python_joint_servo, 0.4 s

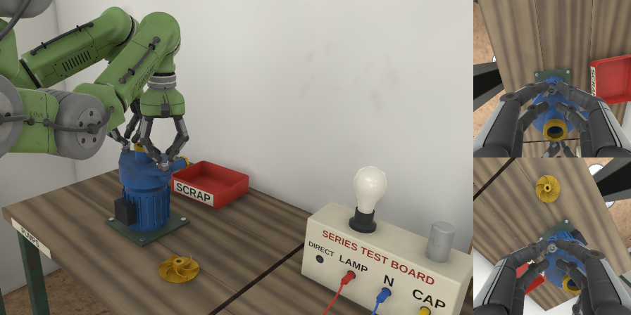R joints -19 -26 83 58 116 153 -8, 441 -73 213, 0 0 -100, -80 60 0, 10, tips 19 -13 147, 18 13 146, -18 13 147, -18 -13 147. L joints -19 -24 83 55 62 -151 -108, 448 71 212, 0 0 -100, 99 -16 0, 10, tips 19 13 146, 18 -13 147, -18 -13 146, -18 13 146. Torso joints 817. Base. Camera -141 -732 576, 73 57 -39, 63 -78 4
right.servo_j([-0.335, -0.452, 1.447, 1.007, 2.022, 2.664, -0.144])
right.gripper.move(0.010)
right.move_thumb(0.019, -0.013, 0.147)
right.move_index(0.018, 0.013, 0.146)
right.move_middle(-0.018, 0.013, 0.147)
right.move_ring(-0.018, -0.013, 0.147)
left.servo_j([-0.332, -0.424, 1.456, 0.954, 1.091, -2.631, -1.878])
left.gripper.move(0.010)
left.move_thumb(0.019, 0.013, 0.146)
left.move_index(0.018, -0.013, 0.147)
left.move_middle(-0.018, -0.013, 0.146)
left.move_ring(-0.018, 0.013, 0.146)
torso.move(0.817)
base.move(0.000, 0.000, 0.000)

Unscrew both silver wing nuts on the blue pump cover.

right.servo_j([-0.334, -0.432, 1.404, 1.036, 2.002, 2.688, 0.717])
right.move_index(0.018, 0.014, 0.146)
left.servo_j([-0.336, -0.397, 1.381, 1.025, 1.124, -2.676, -2.717])
left.move_index(0.018, -0.012, 0.146)
left.move_middle(-0.018, -0.013, 0.147)
left.move_ring(-0.018, 0.012, 0.146)
torso.move(0.815)
